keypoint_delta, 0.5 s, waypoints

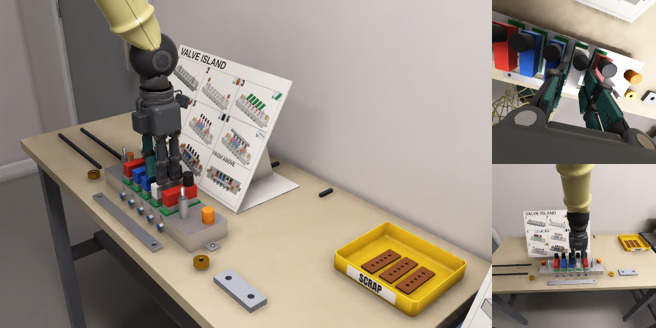R -167 457 885, -1 100 0, 64 1 -77, 28. Camera 570, 0 45 89, 100 0 0

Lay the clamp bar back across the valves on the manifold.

R477463481480501477520500522
